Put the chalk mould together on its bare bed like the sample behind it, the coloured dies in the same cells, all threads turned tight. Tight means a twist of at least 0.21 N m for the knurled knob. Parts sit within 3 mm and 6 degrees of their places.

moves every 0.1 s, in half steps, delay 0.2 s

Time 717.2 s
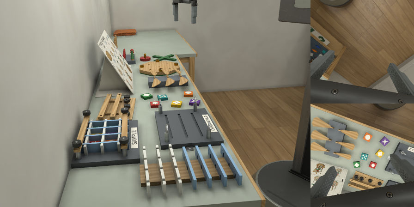C523 R529550601500600500560500420110e558456651 L662562426500600500560500420110e714458431

hold
B505500503
B518500509
B534500516
B544501521
B543501521
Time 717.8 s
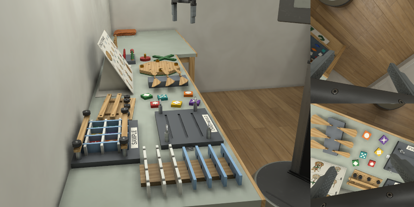C523 R525549595499600499562500421110e551456645 L661561423499600499562500421110e711458427

B533501516
B517500506
B507500495
B508500480
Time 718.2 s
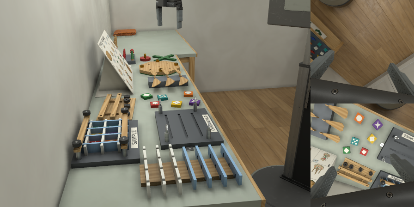C523 R510551575501600501565500424110e537456629 L654563410501600501565500424110e707458420

B516500465
R494504499 L490502497 B524499451
R481512489 L478510487 B531498440
R486508493 B536498431
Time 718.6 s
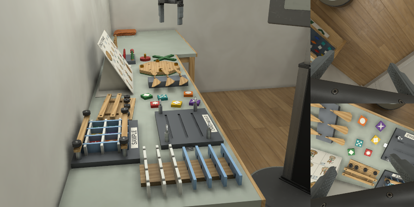C523 R511549589499600500558500419110e538456637 L640561411499600500558500419110e690458414

L496498503 B539498427
B539497424
B538497423
B536497428
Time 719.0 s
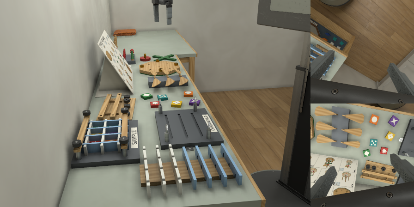C523 R505550611500600500540500408110e544457654 L594562410500600500540500408110e645458404

B533498438
B528498447
B522499459
L508496502 B514499473
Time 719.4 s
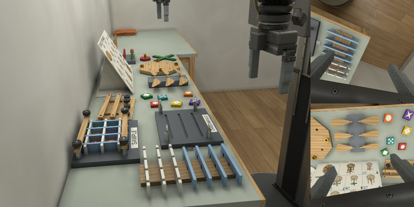C523 R505550633500600500522500402110e552457668 L554563419501600500522500402110e604458403

R506496501 L509496500 B506500488
R502498496
L507500495
hold
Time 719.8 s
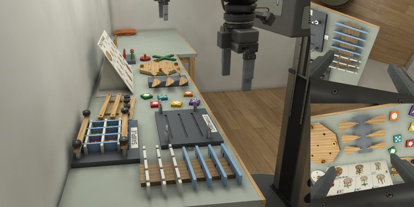C523 R506550639500600500517500401110e555457671 L545562423500600500517500401110e594458404

hold
L496500503
R499500502
hold
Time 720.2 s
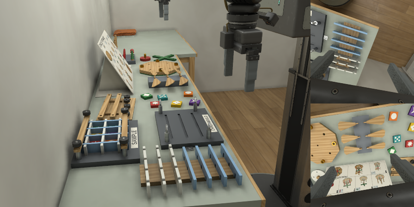C523 R506550639500600500517500402110e555457671 L546562423500600500517500402110e594458403

hold
hold
hold
hold
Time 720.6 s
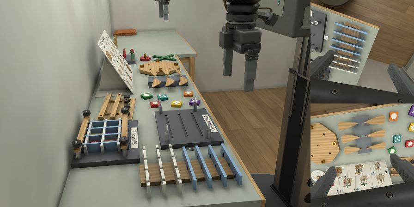C523 R507550639500600500517500401110e555456671 L546562423500600500517500401110e594458404

R501500503
R502498505
R504498511499502502500
R503496517498504504500
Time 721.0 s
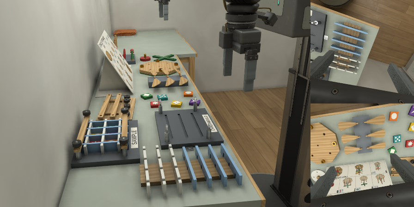C523 R507550639500600500517500401110e555456671 L545562423500600500517500401110e594458404

R506496523498506504500e522500515
R508496529498506504500e527500518
R511496532498506504500e533500523
R514496536496506505500e537508529
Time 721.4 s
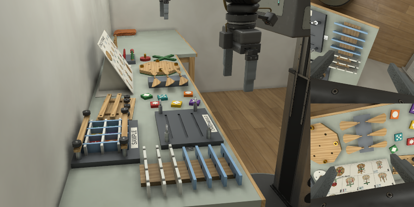C523 R508549643498600499514499401110e559457674 L545562423500600500517500401110e594458404

R516498539496508505500e541512534
R517502542493508505500e545518535
R518508540493508505500e549522537
R522512537492508507500e551530541
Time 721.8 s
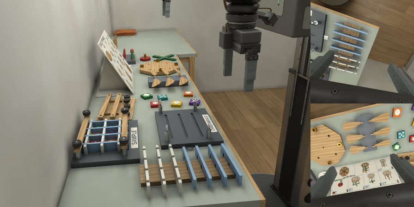C523 R511549651494600495509496400110e567459681 L546562423500600500517500401110e594458404

R524516532490508506500e549534540
R524520528488508505500e549540540
R523526520487506505500e546548538
R522534511486504506500e542558536
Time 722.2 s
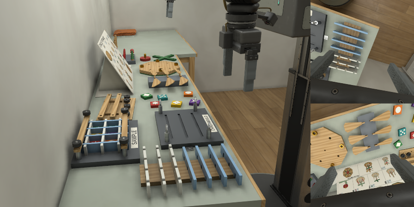C523 R515552658489599489504489401110e577466689 L546562423500600500517500401110e594458404

R518538500484500505500e537564534
R515542487482498505500e528570529
R511544477482496505500e519574525
R507546463481492506500e514580522
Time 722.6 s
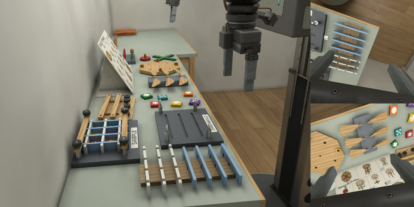C523 R519559658486596478504478402110e585479696 L546562423500600500517500401110e594458404

R502546450481488506500e501584516
R498544437481484506500e490584511
R491540427481482506500e478582505
R488536416481478506500
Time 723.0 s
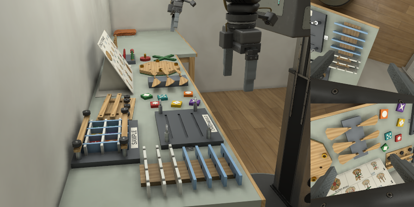C523 R519568649484592464512466407110e586495699 L546562423500600500517500401110e594458404

R487530409484476505500
R490524402486472506500e445564484 Le500500500
R489516399488470507500e436550480
R489508399492466507500e431536473
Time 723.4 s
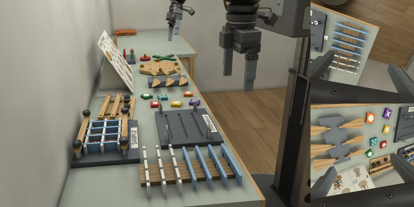C523 R517575631487587452528456415110e578510698 L546562423500600500517500402110e594458404

R494506399495464506500e423530467
R498500405496464507500e420516463
R500498413501464507500e424506460
R505498422504464506500e419492456
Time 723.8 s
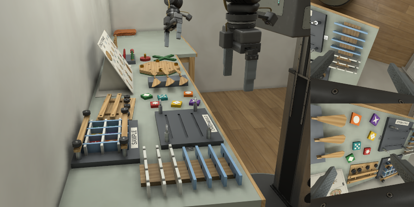C523 R516576611496584446550455426110e563516692 L545562423500600500517500402110e594458404

R508498433509464504500e423478453
R509496446511466505500e429470454
R506492456514468507500e436460453
R504492469517468506500e437452451
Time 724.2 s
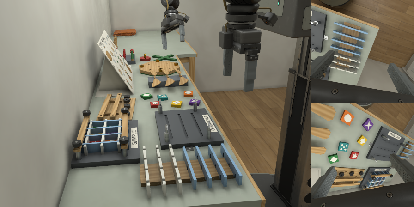C523 R517575598505587450568460439110e548513683 L545562423500600500517500401110e594458404

R502490479519470507500e443446452
R499490488521474508500e452442452
R496488498522476509500e460438458
R495488506522478509500e468436460
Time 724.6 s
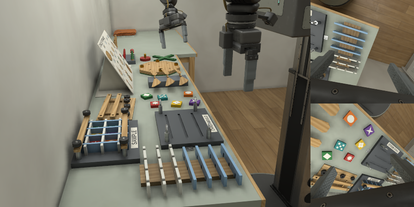C523 R517574593510592463582471450110e537502673 L545562423500600500517500401110e594458403

R492484512522480509500e476434464
R489484517521484508500e482438464
R489482522521486508500e488436465
R489482523520488510500e493440470
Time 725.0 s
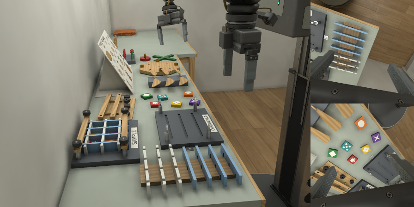C523 R516571595508597478589483458110e531490665 L546562423500600500517500401110e594458404

R489482523518490509500e496446471
R489482523516492508500e498452472
R489484522515494505500e498460477
R490486520513496504500e500468482
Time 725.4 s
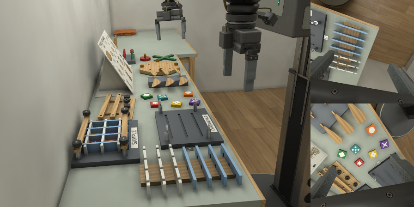C523 R513568599503600491593494463110e531479660 L546562423500600500517500401110e594458404

R492488516511498505500e501474485
R494490513507498504500e503478490
R498494508505498503500
R500496504
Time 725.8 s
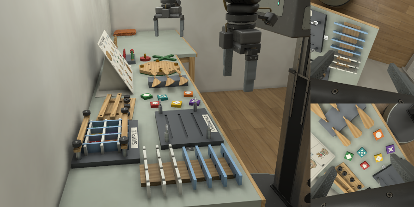C523 R512565603500600499594499465110e531473657 L545562423500600500517500401110e594458404

hold
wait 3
R500500500 L502498496
L503496490499500502500
L503494484500502504500
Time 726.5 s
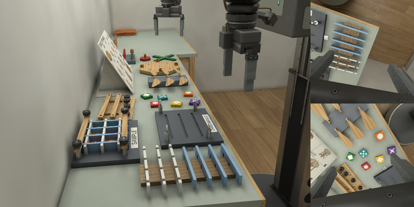C523 R512565603500600500594500466110e531472656 L546562423500600500517500401110e594458404

L504494478502502505500
L508492470502502505500e532498489
L509490464501504507500e537498489
L510488461500504509500e546500484
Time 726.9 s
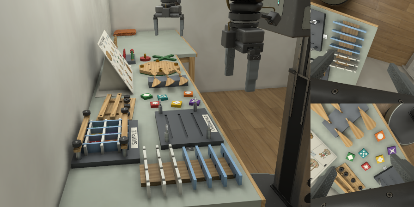C523 R511565603500600500594500466110e531472656 L546561419497600501516501401110e599459401

L514490458502504510500e552508481
L518494455502506510500e557512479
L518496453503508513500e562518479
L518498453503510513500e564522478
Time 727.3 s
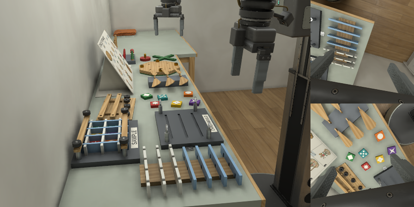C523 R511565603500600500594500466110e531472656 L548559411491600502513503401110e609460398

L519504456504510515500e568530475
L522510460504512515500e568538475
L520516463505514516500e568546475
L517524470505518516500
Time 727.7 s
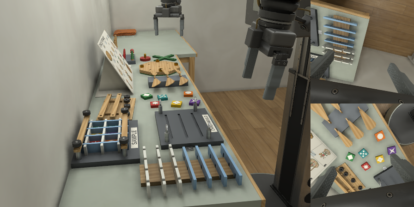C523 R511565603500600500594500466110e531472656 L552559402482598505506507400110e623466393

L511530478506520519500
L505538489506524521500e553574479
L498542499506526521500e543580481
L489548513506530521500e531588482
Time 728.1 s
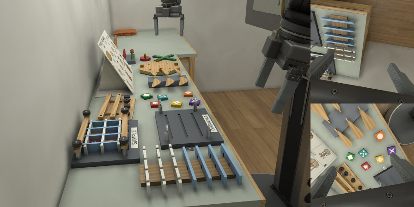C523 R512565603500600500594500466110e531472656 L555564397471595513492511401110e635478388

L477550524505534522500e517594484
L465552534503538526500e503594488
L454552549502542528500e489592490
L443546561500546527500
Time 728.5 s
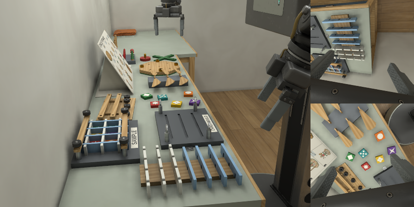C523 R512564603500600500594500466110e531472656 L552574400461589524469512406110e639496385

L435540573498548528500e460588496
L426534582496552531500e445578500
L418526589492554534500e429566503
L415516596488558534500e420556508
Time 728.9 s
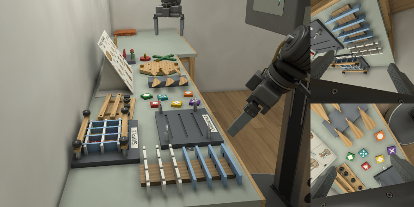C523 R512565603500600500594500466110e531472656 L541583412455581537439503421110e631514384

L415506601485558535500e410544511
L416496603482560536500e404530515
L418490603478560536500e395516520
L419482601475560537500e393500523
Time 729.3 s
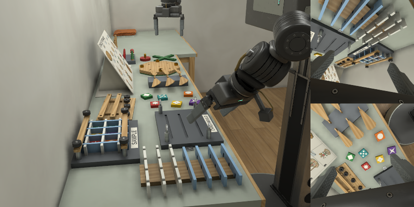C523 R511565603500600500594500466110e531472656 L524586432454573550415480452110e614523386

L424476596473560538500e396486527
L429472590469560536500e396472531
L438474581466556532500e400464536
L443480566467550526500e400450540
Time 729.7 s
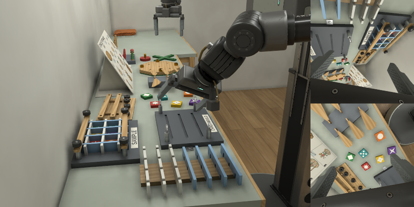C523 R511565603500600500594500466110e531472656 L508582451458572556412452495110e592521392

L449494549466544515500e406442547
L455514524468530498500e403436557
L462532495469510481500e411442563
L471544464469490467500e416448566
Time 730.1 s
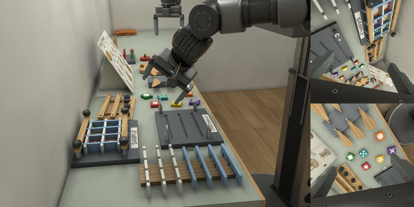C523 R512565603500600500594500466110e531472656 L497580464466578552426444536110e573510401

L481542444473476460500e427458567
L487532436475466461500e438462563
L491520433476460466500e449464558
L491508436476460472500e458470553
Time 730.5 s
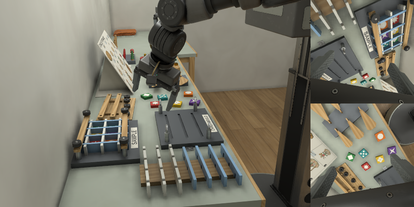C523 R511565603500600500594500466110e531472656 L491588456482593534413470538110e558501414

L490496439478462476500e462476550
L491488446480464481500e469476545
L488482452480466486500e473476542
L490482457483470489500e477484538
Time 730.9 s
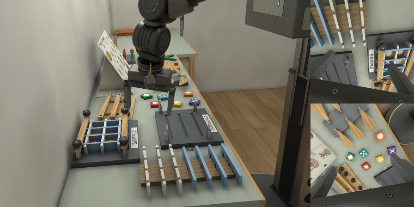C523 R511564603500600500594500466110e531472656 L489589444494599516402491516110e550496424

L490478466486476493500e482484531
L494480472489480495500e488484525
L494484479490484497500
L495488487492490498500
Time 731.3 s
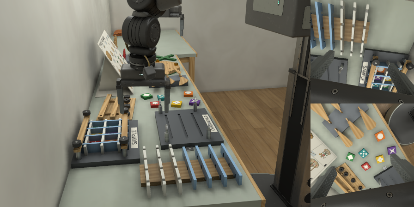C523 R511565603500600500594500466110e531472656 L487585436499600504400499497110e546493430

L497494492
L499498497498498499500
hold
hold
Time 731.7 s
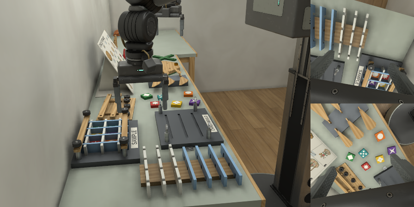C523 R511565603500600500594500466110e531472656 L486583433500600500400500491110e545492432

hold
R500504500 L502504501
R500516500e498514499 L502516501e501516498
R500530500e498530499 L500530500e500532500
R500544500e498544499 L500544500e500544500
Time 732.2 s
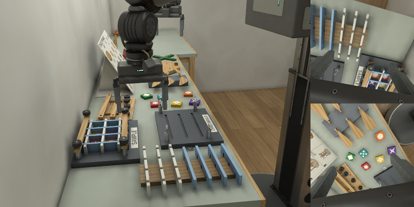C523 R511566603500600500594500466110e531473656 L486584433500600500400500490110e545493432

R498554499e498550499 L498554499e500550500
R500554500e498550499 L500554500e500552500
R502552501e498550499 L500552500e500550500
R500542500e500544500 L500542500e500542500
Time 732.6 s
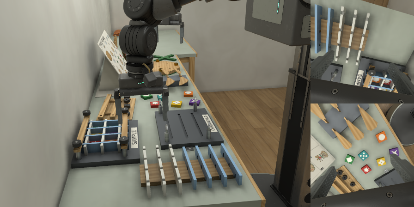C523 R511576603500600500594500466110e530483656 L486594433500600500400500490110e545503432

R500540500e500542500 L503542499e500542500
R500540500e500542500 L502540501e500542500
R502540501e502540501 L502540501e500542500
R500542500e500542500 L500542500e500542500
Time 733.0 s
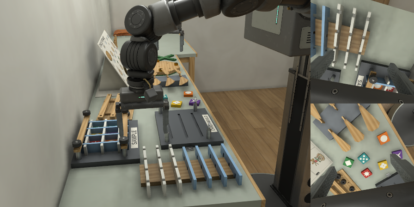C523 R511585603500600500594500466110e530492656 L486603433500600500400500490110e545511432

R500540500e500542500 L500540500e500540500
R500540500e500542500 L500540500e500540500
R500538500e502540501 L500538500e500540500
R502536501e503540499 L500538500e500540500
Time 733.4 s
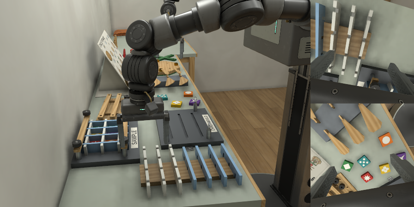C523 R511593603500600500594500466110e530500656 L486611433500600500400500490110e545519432

R500528500e504534500 L500528500e502534501
R500516500 L500514500
hold
hold
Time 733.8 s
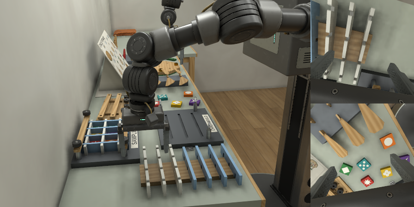C523 R511599603500600500594500466110e531506656 L486617433500600500400500490110e545526432

hold
hold
L500502500500500500460
L500502500500500500460
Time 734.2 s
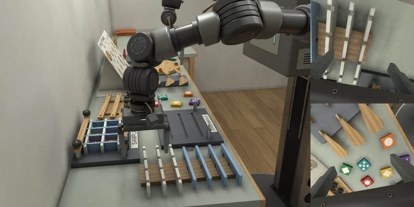C523 R511599603500600500594500466110e531506656 L486617433500600500400500490110e545526432

L500500500500500500460
L500500500500500500460
L500500500500500500460
L500500500500500500460
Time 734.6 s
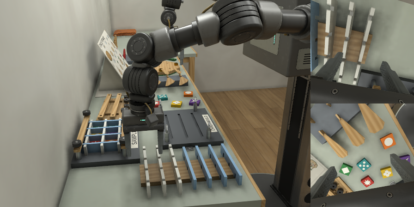C523 R511599603500600500594500466110e531506656 L486617433500600500400500490066e545526433

L501500498500500500472
hold
hold
L502514501
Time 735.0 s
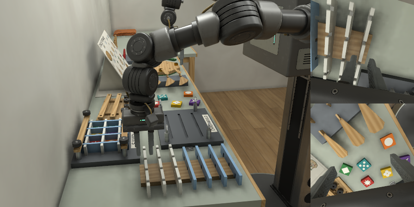C523 R511599603500600500594500466110e531506656 L486617433500600500400500490024e545526432

L503530499e497532496
L503542499503500499500
L501546498
L501544498
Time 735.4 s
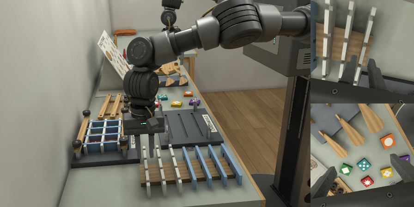C523 R511599603500600500594500466110e531506656 L487622433500600500400500490024e545531432

L502540501
L500526500
hold
hold
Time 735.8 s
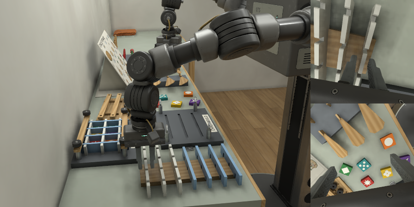C523 R511599603500600500594500466110e531506656 L487629433500600501400501490024e544536432

L500500500500500500476
hold
hold
hold
